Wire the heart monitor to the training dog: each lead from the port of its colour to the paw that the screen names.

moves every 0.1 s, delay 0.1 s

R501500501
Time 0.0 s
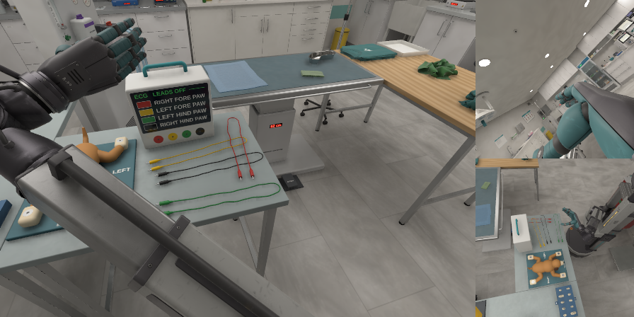C542 R439531366498492600595470500093t515490622i521603619m504605623r487605619l472601598e436557308

Rm500499500
Ri498500500m500485501r500493502l500498501
Ri496500500m500461494r500464501l501481507
Ri495500500m501442477r501442485l504457503
Rm502448466r503438464l509439482
Rm502469470r504460461l509451468
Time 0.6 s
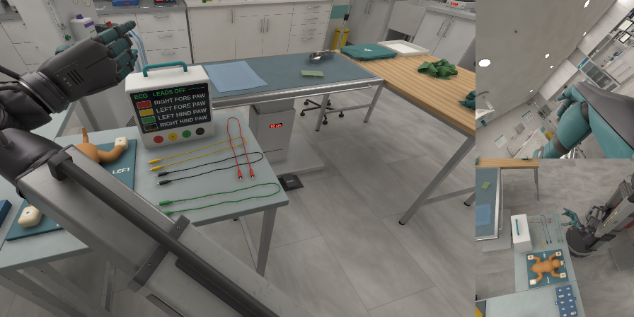C542 R439531366498492600595470500071t515490622i517603619m505548605r488548608l475559602e436557307

Ri499500500r503483471
Rm501497493r501496487l503492483
Rl502498494
R499505507498498499500t500504500i500497501r500500497l501499497
R495515515496495497500t500508500i500494502
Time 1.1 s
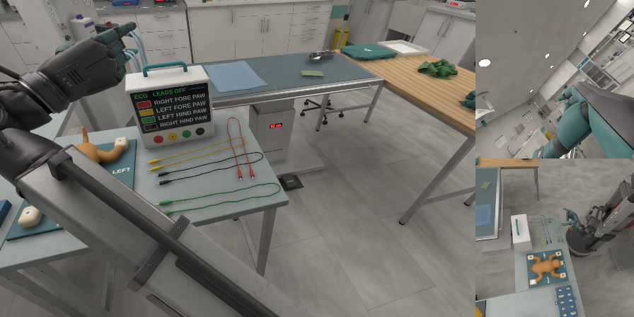C542 R439531366498492600595470500065t515490622i516603619m506537587r491532579l481532572e436557307

R492524523494491495500t500510500i499491503l501500499
R490529527492488494500t500510499i499490502
R490531526491486493500t500510496i499490497
R492532523491485492500t500511489i500490492
R495532520490485492500t500510487i501490486
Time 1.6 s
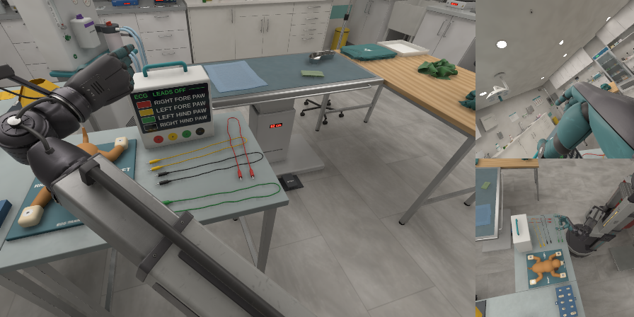C542 R433545378479505598590461522042t515505620i515589620m506536587r491532578l482532571e440565312

R498532517490485492500t501510489i502490487
R500532515490485492500t501509492i502490491
R501532513490485492500t501510495i501490496
R502531512490485492500t501510497i501491499
R503530510490485492500t501508499i501495500
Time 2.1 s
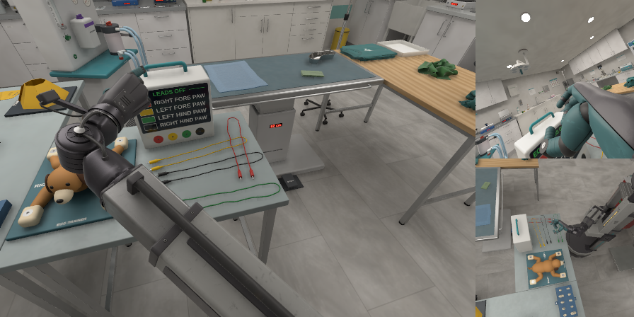C542 R431565386455528584572455554016t517523605i517572605m507536587r491532578l482532571e456575316

R504530509490485492500t501503499i501495500
R505530509490485492500
R505530509490485492500t500500499
R505530508490486492500t500502500
R506530507490486492500t500503500
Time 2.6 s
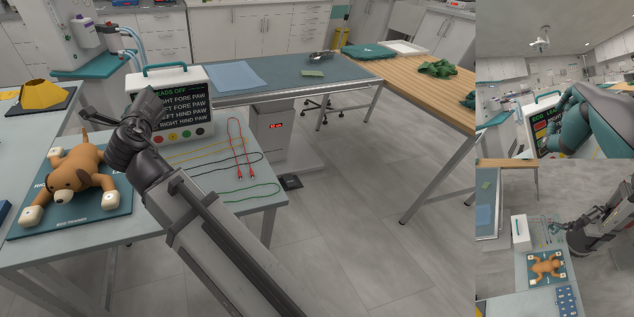C542 R432581389440549564548458577010t517527604i518567605m507536587r491532578l482532571e469580321

R506529507490485492500t500503499i501494498m500499499r500499499l501500499
R507529506491485492500t500501500i500499500m499500500r500499500l501500500
R507530505491486492500t500502499i500497498m500500499r500499499l501500500
R508530505490486492500t500500501i499503501m500500501r500500501
R509530504490486492500r500501500
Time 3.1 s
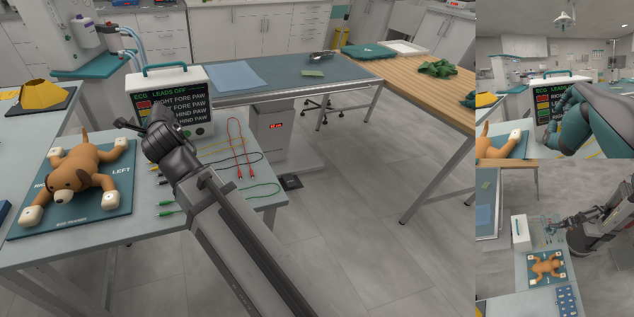C542 R434597391436565540523466591005t517530603i518564604m506536586r491531578l482532570e478584327

R511531502490485492500
R512531499490485492500r500500499
R514531496491485492500
R516530493491485492500
R517531491490486492500
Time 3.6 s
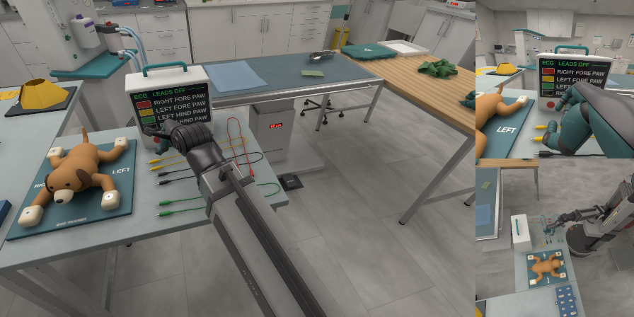C542 R441614389439579511493481598007t517529604i518566605m506536587r492532578l482532570e488588337

R516533489490486492500
R510536489491486492500
R501538491491487493500
R495535494493490494500
R492527496495493496500
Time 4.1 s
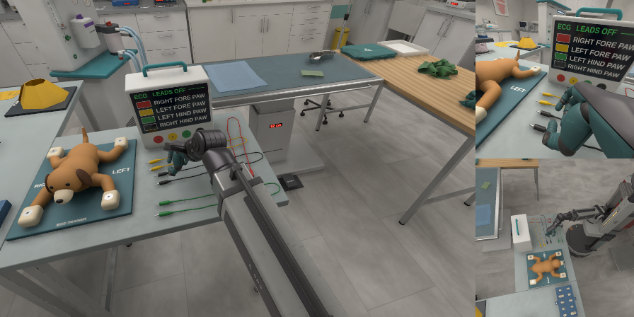C542 R445633382451586484468500595007t517529604i518566605m506536587r492532578l482532570e494596343

R494516498497496497500
R498506500
R500500501500500500500
hold
R501500501
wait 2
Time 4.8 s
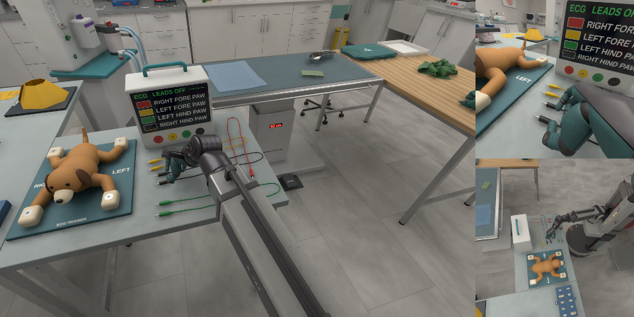C542 R443639381454586479464504593007t517529604i518566605m506536587r492532578l482532570e492600346

R502500502
hold
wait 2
R500500500
R499502501
R498504501500499500500
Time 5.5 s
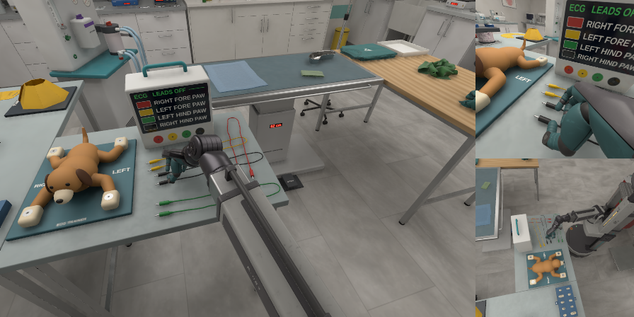C542 R443639381454586479464503593007t517529604i518566605m506536587r492532578l482532570e492601346

R498505501
R498505501
R497504500
R497504500
R498504500
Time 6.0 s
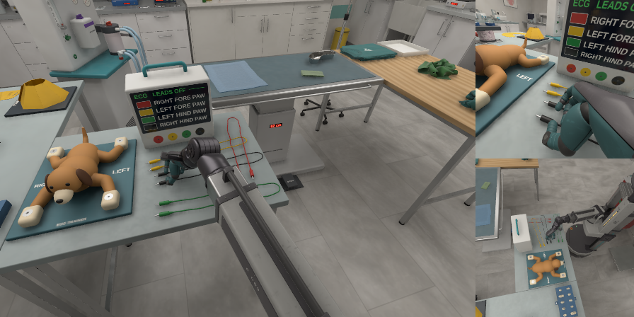C542 R441642381455587479463504593007t517529604i518566605m506536587r492532578l482532570e490603346

R498504500
R497504500
R497504500500499499500
R498504500
R499505500500500500500
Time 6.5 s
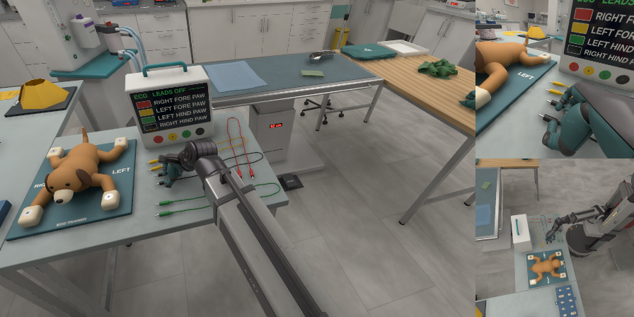C542 R439644381456587478462504592007t517529604i518566605m506536587r492532578l482532570e488604346

R500505500
R501505500
R501503501
R501502501
R501502501
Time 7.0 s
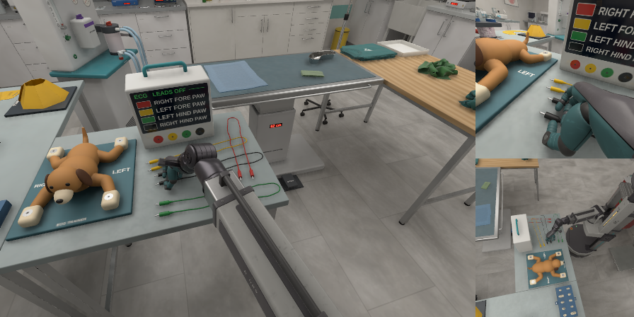C542 R439646380455587478462504593007t517529604i518566605m506536587r492532578l482532570e488606346

R501503501
R501503501
R501503501
R501503501
hold
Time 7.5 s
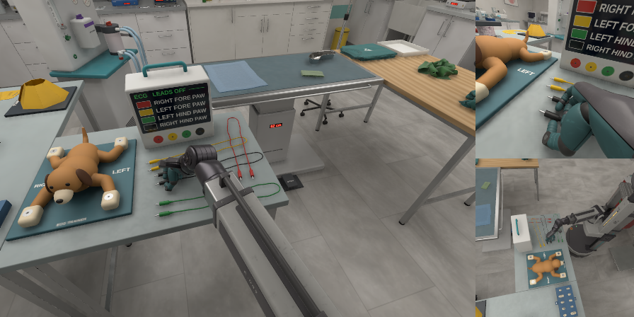C542 R439648380455587478462504593007t517529604i518566605m506536587r492532578l482532570e488608346

R501502500
R501503500
R501500501
hold
hold
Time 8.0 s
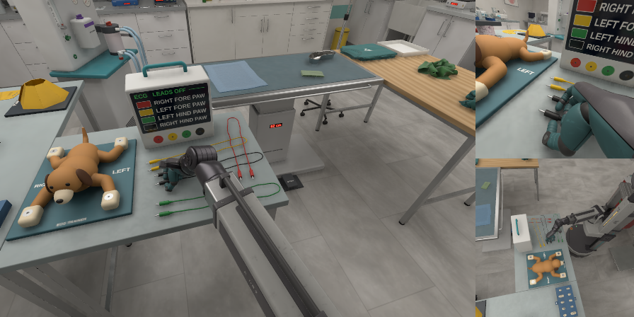C542 R439648381455587479462503593007t517529604i518566605m506536587r492532578l482532570e488608346

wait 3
R501499498
R502499496
R503499494
R504500493
R504500492
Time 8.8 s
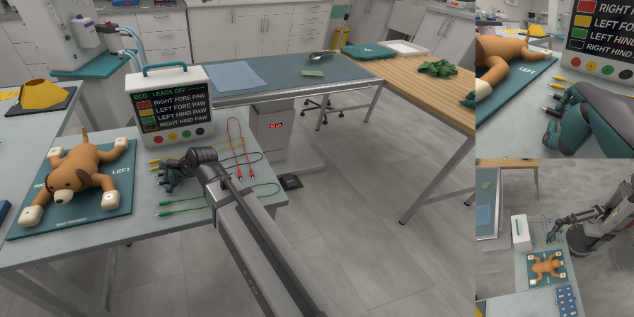C542 R440648378455587479462504593007t517529604i518567605m506536587r492532578l482532570e489608343

R504500492
R504499493
R503499494
R503500496
R502499498
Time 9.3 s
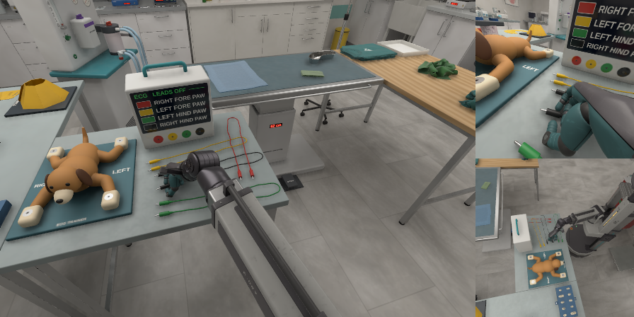C542 R441648374455587479462504593007t517529604i518567605m506536587r492532578l482532570e491608340

R501492501
R500486505
R500486511
R500490515
R500494518
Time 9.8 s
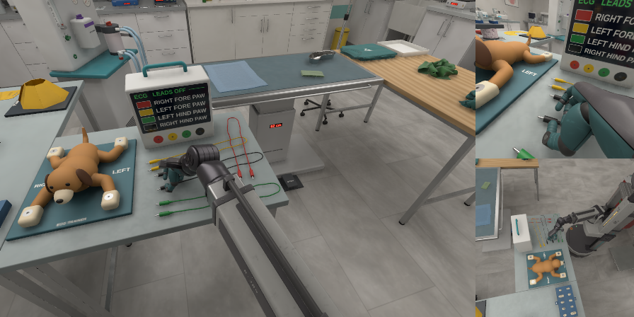C542 R441642378455587478462504593007t517529604i518567605m506536587r492532578l482532570e490603343

R501496519
R501498519
R502499519
R502500520
R501500519
